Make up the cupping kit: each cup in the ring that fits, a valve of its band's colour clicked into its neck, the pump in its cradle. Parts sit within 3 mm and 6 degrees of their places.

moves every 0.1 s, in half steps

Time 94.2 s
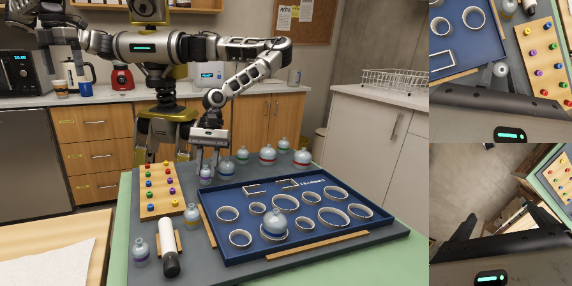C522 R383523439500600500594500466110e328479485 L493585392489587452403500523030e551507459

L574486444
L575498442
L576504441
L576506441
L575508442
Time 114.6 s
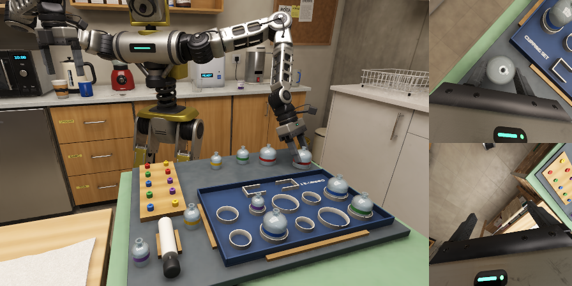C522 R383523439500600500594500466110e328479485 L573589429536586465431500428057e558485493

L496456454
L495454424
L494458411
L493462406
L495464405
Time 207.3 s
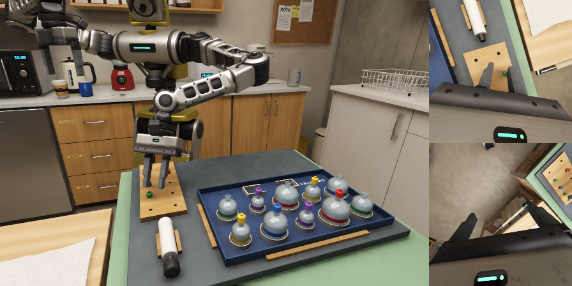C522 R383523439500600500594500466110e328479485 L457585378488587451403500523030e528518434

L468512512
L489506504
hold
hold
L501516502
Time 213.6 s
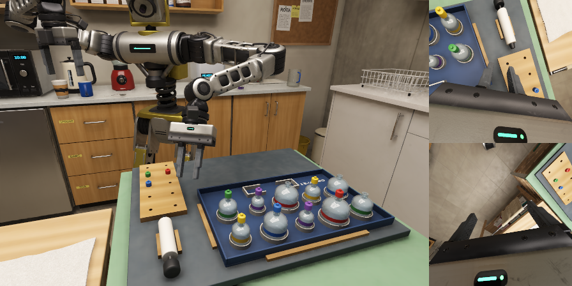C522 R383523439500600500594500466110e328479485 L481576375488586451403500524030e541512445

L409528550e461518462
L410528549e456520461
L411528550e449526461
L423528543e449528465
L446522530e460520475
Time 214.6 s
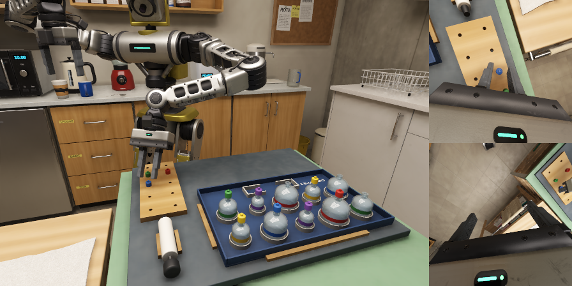C522 R383523439500600500594500466110e328479485 L451586392488587451403500524030e526520433

L500516500
L499530503
L499528503
L500516500
L500508500
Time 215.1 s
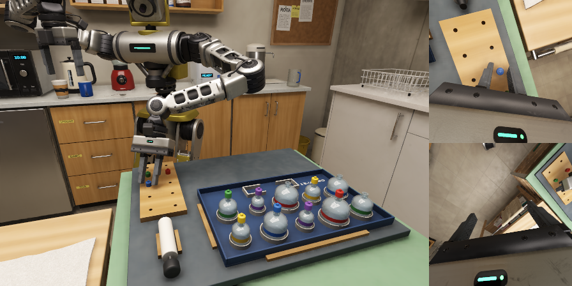C522 R383523439500600500594500466110e328479485 L451592392488587451403500524030e525523433

hold
hold
hold
L500500500500500500469
hold
hold
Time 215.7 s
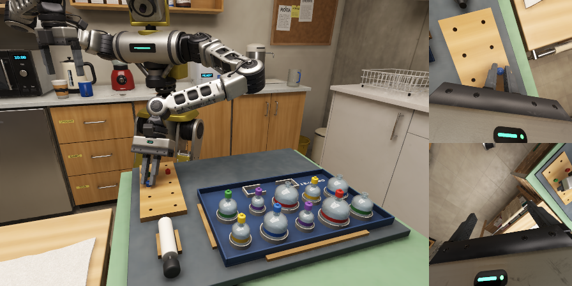C522 R383523439500600500594500466110e328479485 L451592392488587451403500524015e525523433

hold
L500488500
L500466500
L520452498500498500500
L558456496500496500500
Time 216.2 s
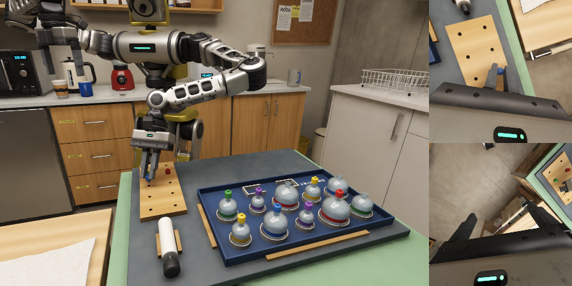C522 R383523439500600500594500466110e328479485 L452586392488587451403500523014e527520434

L587466495500494500500
L601476494500492500500
L605482493500492500500
L605486493502492499500
L605488493502492499500
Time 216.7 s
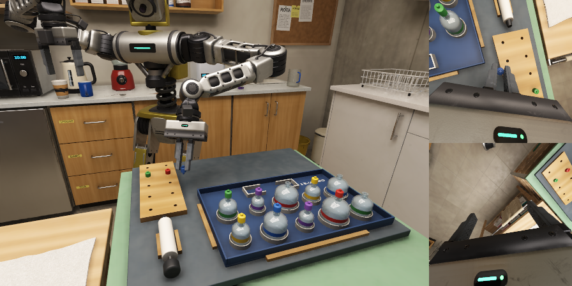C522 R383523439500600500594500466110e328479485 L479579390491587451401500517014e545512450

L605490493500492500500
L607490492499490498500
L607490492499490498500
L605490493500490500500
L605492493500490500500
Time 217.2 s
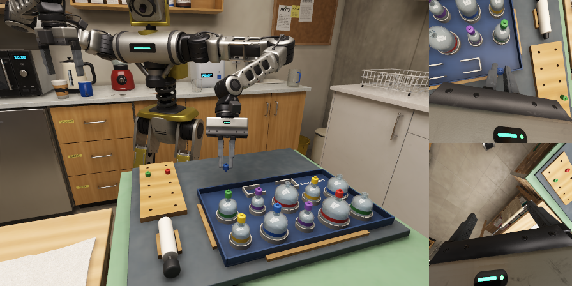C522 R383523439500600500594500466110e328479485 L508576388496587450400500508014e555505467

L605492493500490500500
L605490493500492500500e515488545
L606490495500492500500e512496540
L605490493500490500500
L605492493500490500500
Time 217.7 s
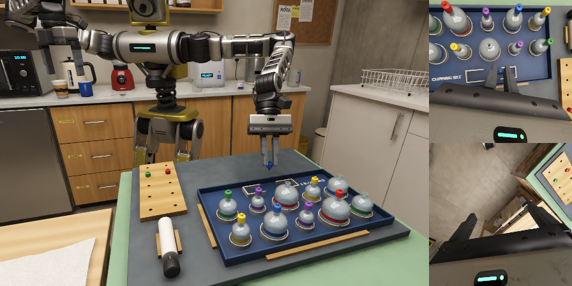C522 R383523439500600500594500466110e328479485 L537574386500587450400500499014e558501478

L606494495501492497500
L608492494499492498500
L605494493500492500500
L605498493500492500500
L605502493499492498500
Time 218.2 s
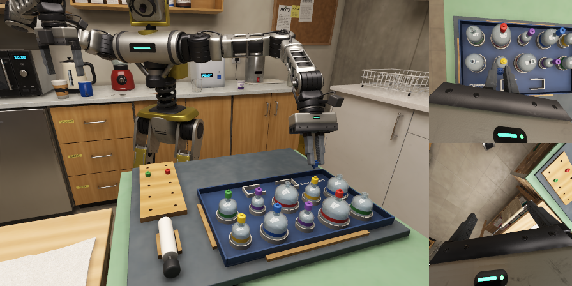C522 R383523439500600500594500466110e328479485 L566572384504587450400500492014e559501480

L589508494
L561514497
L534512498500498500500
L513506499
hold
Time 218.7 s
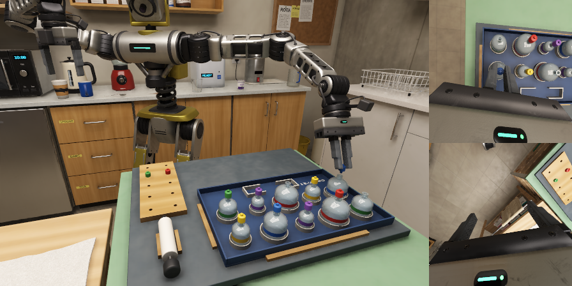C522 R383523439500600500594500466110e328479485 L581575383506586450401500489014e558502476

hold
L498506501
L498510501
L499514498
L500516500
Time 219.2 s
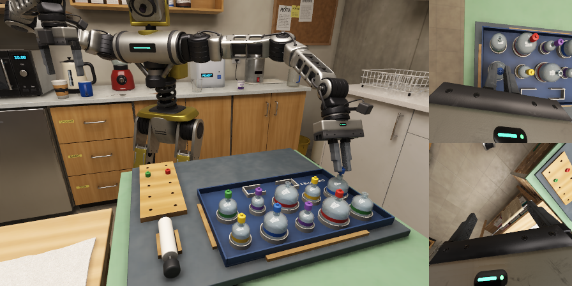C522 R383523439500600500594500466110e328479485 L580577383506586450401500489014e558503475

L499520503
L499524505
L500528507
L500526507
L501506502
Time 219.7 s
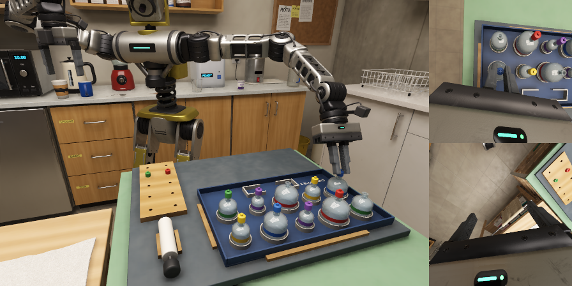C522 R383523439500600500594500466110e328479485 L580578383506586449401500488014e558503475

L501494497
hold
L499500498
hold
hold
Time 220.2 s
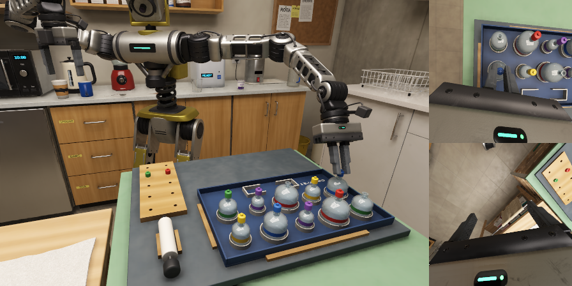C522 R383523439500600500594500466110e328479485 L580578383506586450401500489014e557503474

hold
hold
L500500500500500500516
hold
hold
hold
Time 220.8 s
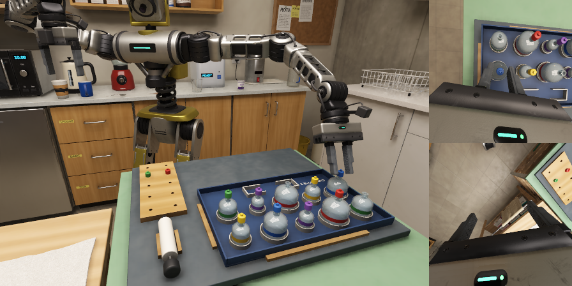C522 R383523439500600500594500466110e328479485 L580578383506586450401500489030e557503474

L497490502
L492470502
L467464508500504500500e507494528
L429472514500510500500e508494537
L405486519500516500500
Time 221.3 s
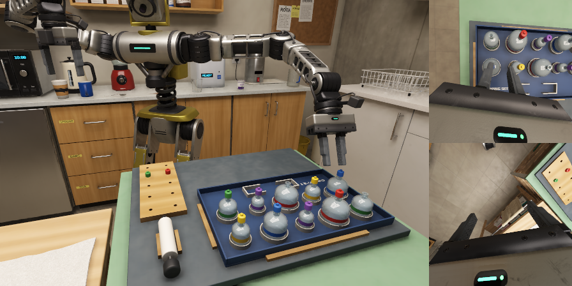C522 R383523439500600500594500466110e328479485 L572572385504586450400500492030e559501480

L397496522500520500500
L394506521500522500500
L394510521500522500500
L395512523501524502500
L395512523501526502500e501506502
